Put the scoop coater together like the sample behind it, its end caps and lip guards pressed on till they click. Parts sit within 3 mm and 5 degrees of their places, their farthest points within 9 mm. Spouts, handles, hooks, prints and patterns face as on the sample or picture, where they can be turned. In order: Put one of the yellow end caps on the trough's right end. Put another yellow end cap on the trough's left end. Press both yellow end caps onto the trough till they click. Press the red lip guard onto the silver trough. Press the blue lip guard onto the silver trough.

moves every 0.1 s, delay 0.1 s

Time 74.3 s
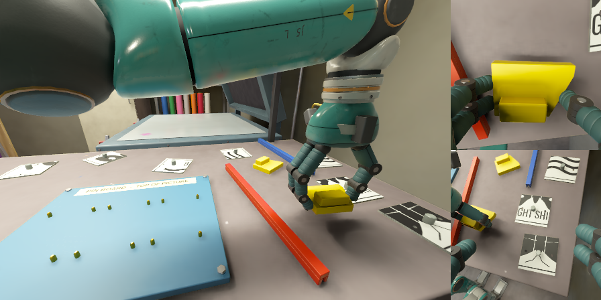C520 R584503296462578549588513546098t500441646i512556647m488556647e639487204 L540539300507600500600493502062t500541645i512462646m488462646e467493277 E500520

R455495515489504510500t500506500i500489500m500489500 L481481508499519487500
R460495514489504509500t500507500i500488500m500488500e492493541 L480484509500518488500
R460495514488505509500t500508500i500488500m500488500e487512548 L480485510501518488500
R455495516486505510500t500509500i500488500m500488500e480518555 L477484511503519486500
R450494518485505510500t500509500i500488500m500488500e474516558 L472483513504521485500
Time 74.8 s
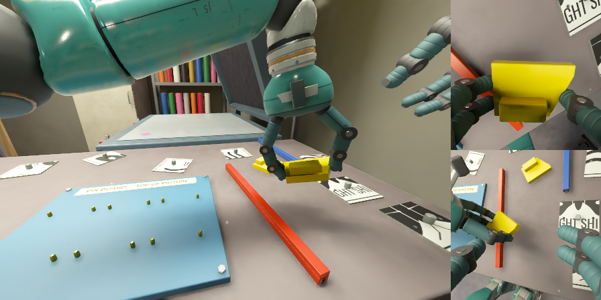C520 R562500304452580537587537532070t500451646i512538647m488538647e636478226 L530529305529596495590471468062t500541645i512462646m488462646e449494281 E500520

R447493518484506510500t500509500i500488500m500488500 L469481514505521484500
R447495518483506509500t500509500i500495500m500495500 L468483514505521483500
R448493518484506508500t500512500i500495500m500495500 L467481515507521483500e466510492
R449494517484506508500t500512500 L466481516509520483500
R449495517484506507500t500501500 L464481516510519483500
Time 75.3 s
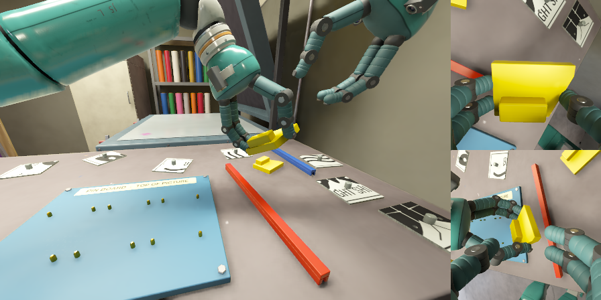C520 R534497314442579519581558508043t500466646i512526647m488526647e619484255 L514519312554584489559453435062t500541645i512462646m488462646e429499279 E500520

R450496517485505506500t500508498i500492498m500492498 L463481517510518483500
R452495516488504504500t500505500i500499500m500499500 L463480517510517483500
R457495514490503503500t500509498i500496499m500496499 L465480516510514485500
R467496511493503503500t500501501i500503501m500503501 L472483512508510489500
R477498508496502502500t500499500 L481487508506507492500
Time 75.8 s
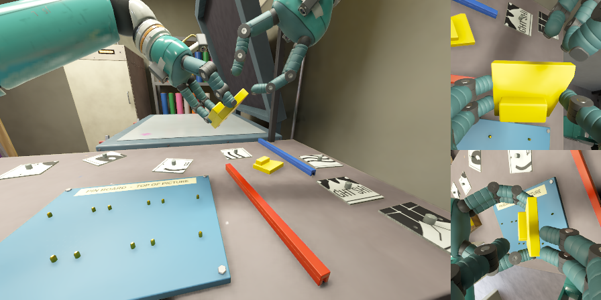C520 R509495322435576504575564487028t500476645i512521646m488521646e597483273 L495508321572567484523455414062t500541645i512462646m488462646e415500275 E500520

R489499504 L491493504
L498498502501501499500
Ri500501500m500501500
hold
hold
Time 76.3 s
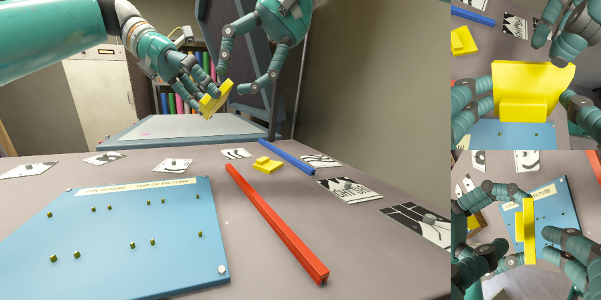C520 R505495324435576504574565485033t500474645i512524647m488524647e592483276 L492506323575564484517457411062t500541645i512462646m488462646e413500275 E500520

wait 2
B499502501
B498505502
B497508504
B497511505
B496514506
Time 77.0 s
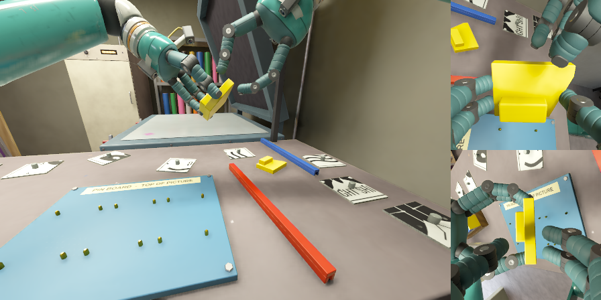C520 R505495324435575504574565485033t500474645i512524647m488524647e593483276 L492506323575564484517457411062t500541645i512462646m488462646e414500275 E500520

B495516507
B494518508
B493520509
B493522510
B492524511
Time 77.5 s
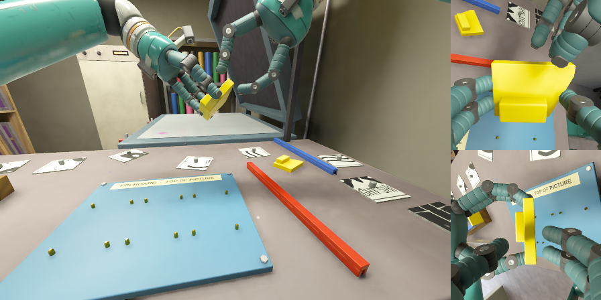C520 R505495324435575504574565485033t500474645i512524647m488524647e593483276 L492506323575564484517457411062t500541645i512462646m488462646e414500276 E500520

B491526512
B490529513
B490531514
B489532515
B489533515
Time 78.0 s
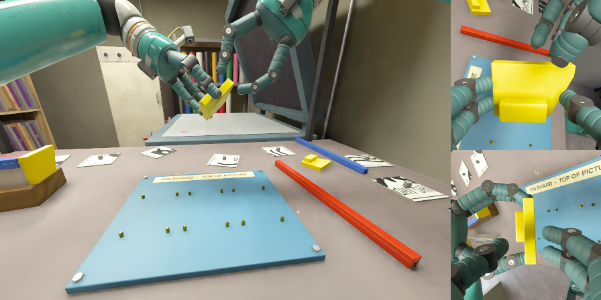C520 R505495324435576504574565485033t500474645i512524647m488524647e594483276 L492506323575564484517457411062t500541645i512462646m488462646e415500276 E500520

B488535516
B488536516
B487537517
B487538518
B487539518
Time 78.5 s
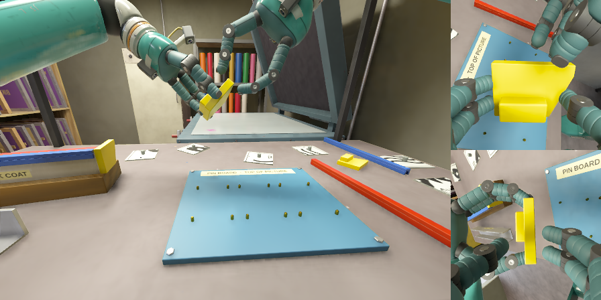C520 R505495324435576504574565485033t500474645i512524647m488524647e595483276 L492506323575564484517457411062t500541645i512462646m488462646e416500276 E500520

B487540518
B486540518
B486540518
B486541518
B486541519
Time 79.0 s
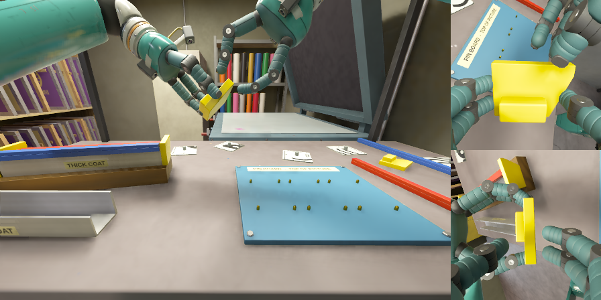C520 R505495324435576504574565485033t500474645i512524647m488524647e595483276 L492506323575564484517457411062t500541645i512462646m488462646e416500276 E500520

B486540519
B487540518
B487539518
B487539518
B487538517
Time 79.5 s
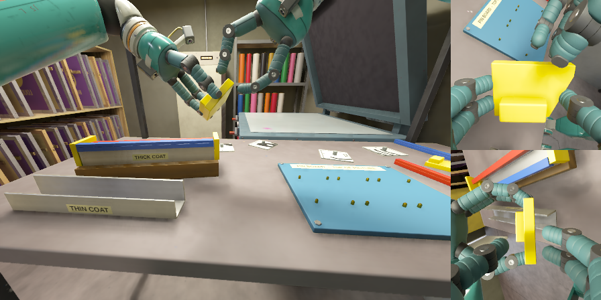C520 R505495324435576504574565485033t500474645i512524647m488524647e595483276 L492506323575564484517457411062t500541645i512462646m488462646e416500276 E500520

B488537516
B488535516
B488534516
B489532515
B490531514
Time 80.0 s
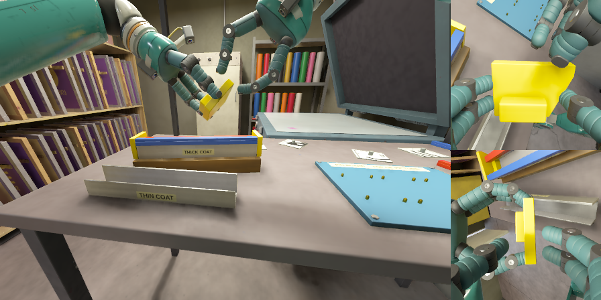C520 R505495324435576504574565485033t500474645i512524647m488524647e594483276 L492506323575564484517457411062t500541645i512462646m488462646e415500276 E500520

B490530513
L500500500 B490528513
B491525512
B492523511
B493521509
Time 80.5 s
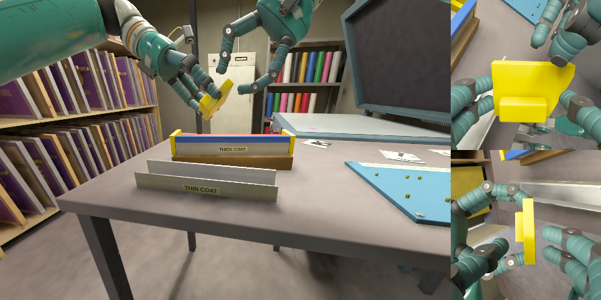C520 R505495324435576504574565485033t500474645i512524647m488524647e594483276 L492506323575564484517457411062t500541645i512462646m488462646e415500276 E500520

B494519508
B495517508
B496515507
B496512505
B497509504
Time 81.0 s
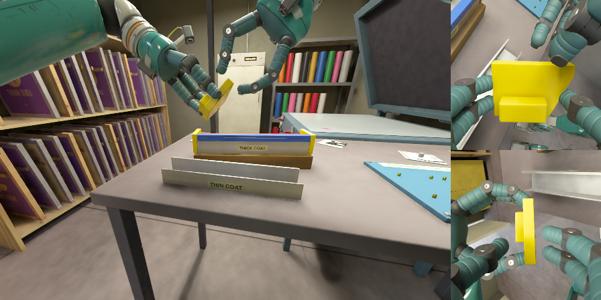C520 R505495324435576504574565485033t500474645i512524647m488524647e593483276 L492506323575564484517457411062t500541645i512462646m488462646e414500275 E500520

B498506503
B499504502
hold
hold
hold
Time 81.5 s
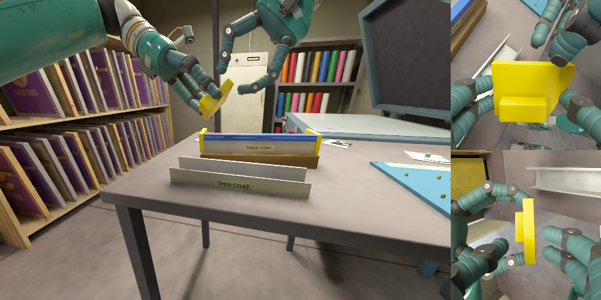C520 R505495324435576504574565485033t500474645i512524647m488524647e592483276 L492506323575564484517457411062t500541645i512462646m488462646e413500275 E500520

R494510502500501500500
R488519505500502500500t500503501i500495500m500495500
R485521504t500504501i500494500m500494500
R487516502t500505500
R493508500t500506500i500494500m500494500
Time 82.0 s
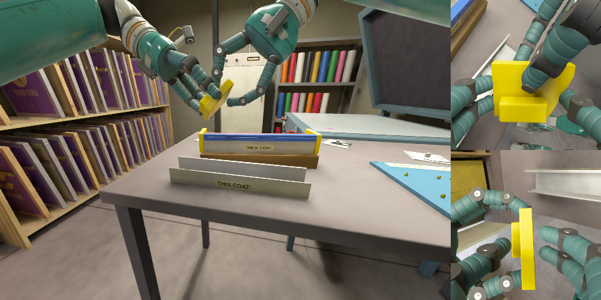C520 R500502325435576505574565484026t500477646i512520647m488520647e590486277 L492506323575564484517457411062t500541645i512462646m488462646e413500275 E500520

R498502500t500506500i500494500m500494500
Rt500506500i500494500m500494500
Rt500506500i500494500m500494500
Rt500506500i500494500m500497500
Rt500506499i500499499m500500499
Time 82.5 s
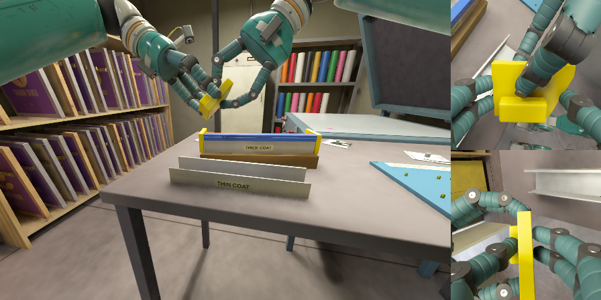C520 R499503325435576505574565484011t500485646i512513647m488513647e588487277 L492506323575564484517457411062t500541645i512462646m488462646e413500275 E500520

Rt500507497i500494497m500493497
Rt500517491i500484493m500484493
Rt500527484i500475488m500475488
Rt500528482i500474487m500474487
R500500500 Lt500474494i500521496m500520496
Rt500528483 Lt500491499i500507499m500507499
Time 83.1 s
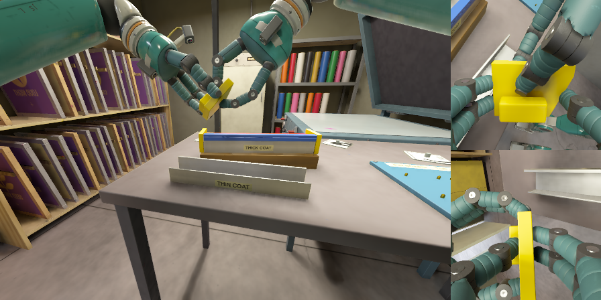C520 R499503325435576505574565484006t500488645i512512647m488512646e588487277 L492506323575564484517457411062t500542645i512462646m488463646e413500275 E500520

L499500500t500501500i500499500m500499500
Lt500502500i500498500m500498500
L498498500t500503500i500497500m500497500
L489491502t500503500i500496500m500496500
L480483505t500507500i500491500m500491500
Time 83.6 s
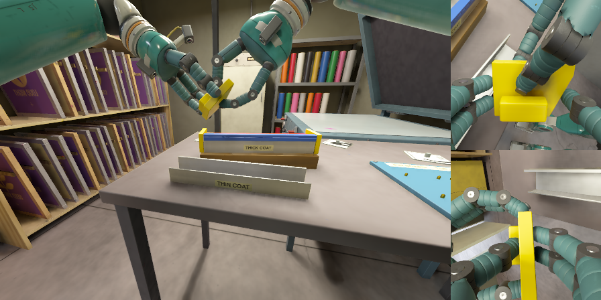C520 R499503325435576505574565484006t500489645i512512647m488512646e588487277 L491506323575564484517457411068t500545645i512460647m488460646e413500275 E500520

L474478506t500504500i500493500
R502501500500500499500 L475479505
R512506498502501496500 L485487503
R524511497504502493500 L496495501
R536514496506504490500 L500500500
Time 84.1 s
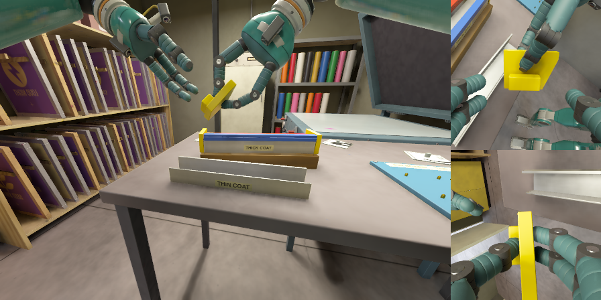C520 R501504325437577506576564484006t500489645i512512647m488512646e590487276 L481496325575564484517457411081t500550645i512452647m488452646e409493275 E500520

R543515495508504487500
R545515494509504485500
R544515494509505484500
R542514495509505483500
R540514495508505483500
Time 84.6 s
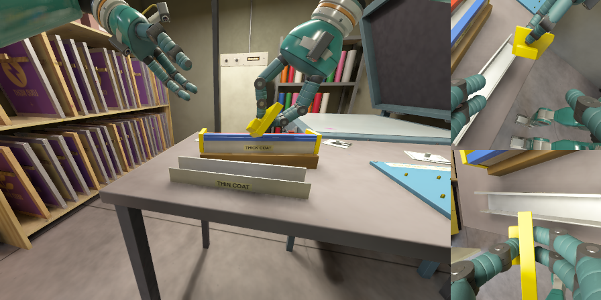C520 R523512322457588522588546486006t500489645i512512647m488512646e605484268 L480496325575564484517457411081t500550645i512452647m488451646e408493275 E500520

R537515496508505483500
R535516496508504483500
R533518496508504483500
R529520496508505483500
R523524497508505483500
